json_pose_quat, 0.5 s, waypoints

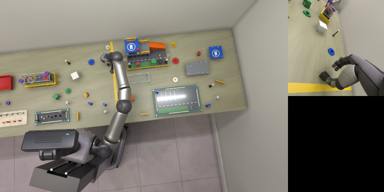R 614 -6 60, 0 0 -100, 21 98 0, 31, tips 13 18 104, 20 61 105, 5 61 105, -8 34 56. Base. Camera 245 -358 1319, 16 4 -99, 23 -97 0
{"arm": {"position": [0.614, -0.006, 0.060], "rotation": [0.001, 0.108, 0.994, 0.000], "gripper": 0.031, "thumb": [0.013, 0.018, 0.104], "index": [0.020, 0.061, 0.105], "middle": [0.005, 0.061, 0.105], "ring": [-0.008, 0.034, 0.056]}, "base": [0.000, 0.000, 0.000]}

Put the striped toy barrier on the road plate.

{"arm": {"position": [0.615, -0.006, 0.046], "rotation": [0.000, 0.109, 0.994, 0.000]}}
